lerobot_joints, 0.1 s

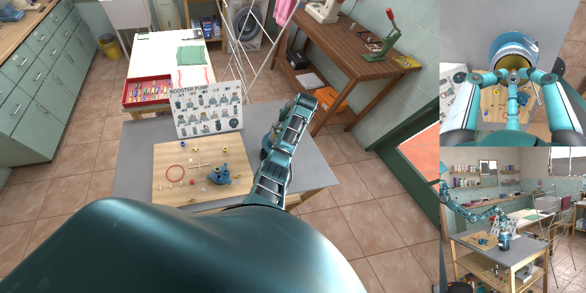R joints -5 42 75 10 -78 167, 650 70 249, 0 0 -100, -94 -34 0, 21, tips 0 -19 152, 17 10 153, -16 9 153. Torso joints 764. Base. Head 34 57. Camera 87 40 866, 45 31 -84, 56 -83 0
{"j1.pos": -5.1, "j2.pos": 42.5, "j3.pos": 74.7, "j4.pos": 9.6, "j5.pos": -78.1, "j6.pos": 166.7, "grip.pos": 15, "thumb_x.pos": 0.0, "thumb_y.pos": -18.6, "thumb_z.pos": 152.1, "index_x.pos": 16.9, "index_y.pos": 9.8, "index_z.pos": 152.8, "middle_x.pos": -16.4, "middle_y.pos": 9.5, "middle_z.pos": 152.6, "t1.pos": 764.3, "forward.pos": 0.0, "left.pos": 0.0, "turn_left.pos": 0.0, "pan.pos": 34.4, "tilt.pos": 57.2}

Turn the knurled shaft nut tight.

{"j1.pos": -2.3, "j2.pos": 45.3, "j3.pos": 68.9, "j4.pos": 25.2, "j5.pos": -82.9, "j6.pos": 142.6, "grip.pos": 16, "thumb_x.pos": 0.0, "thumb_y.pos": -19.6, "thumb_z.pos": 151.8, "index_x.pos": 17.3, "index_y.pos": 9.9, "index_z.pos": 152.5, "middle_x.pos": -17.9, "middle_y.pos": 10.5, "middle_z.pos": 152.6, "t1.pos": 764.3, "forward.pos": 0.0, "left.pos": 0.0, "turn_left.pos": 0.0, "pan.pos": 34.3, "tilt.pos": 57.2}
